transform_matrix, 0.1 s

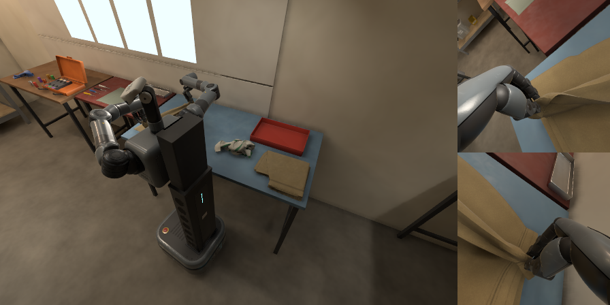R 489 -664 61, -26 -2 -97, 96 -11 -25, 0, tips 17 32 123, 24 48 124, 6 47 125, -13 48 121. L 543 -238 97, -27 -4 -96, -96 -7 27, 0, tips 16 -41 124, 24 -58 124, 6 -58 125, -13 -53 121. Base. Camera -624 440 965, 39 -60 -70, -83 -55 1
right matrix: 0.100 0.961 -0.258 0.489 0.994 -0.108 -0.019 -0.664 -0.046 -0.255 -0.966 0.061; gripper: 0.000; thumb: 0.017 0.032 0.123; index: 0.024 0.048 0.124; middle: 0.006 0.047 0.125; ring: -0.013 0.048 0.121
left matrix: 0.079 -0.960 -0.269 0.543 -0.997 -0.072 -0.037 -0.238 0.017 0.271 -0.962 0.097; gripper: 0.000; thumb: 0.016 -0.041 0.124; index: 0.024 -0.058 0.124; middle: 0.006 -0.058 0.125; ring: -0.013 -0.053 0.121
base: 0.000 0.000 0.000

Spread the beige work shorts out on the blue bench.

right matrix: 0.072 0.955 -0.288 0.496 0.996 -0.083 -0.026 -0.662 -0.049 -0.285 -0.957 0.051; thumb: 0.021 0.061 0.111; index: 0.023 0.031 0.116; middle: 0.006 0.039 0.120; ring: -0.012 0.049 0.121
left matrix: 0.088 -0.950 -0.299 0.558 -0.996 -0.080 -0.040 -0.235 0.014 0.301 -0.953 0.073; thumb: 0.021 -0.071 0.109; index: 0.023 -0.042 0.118; middle: 0.006 -0.048 0.120; ring: -0.013 -0.052 0.121
